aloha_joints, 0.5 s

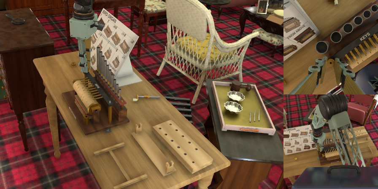R joints -14 40 110 0 30 59, 731 176 928, -1 0 -100, -70 -71 1, 23. Torso joints 154. Camera 295 -1013 1648, 44 69 -57, 86 -50 7
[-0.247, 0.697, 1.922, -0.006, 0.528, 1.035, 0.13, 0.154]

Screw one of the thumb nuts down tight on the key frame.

[-0.244, 0.697, 1.922, 0.006, 0.529, 1.866, 0.11, 0.154]
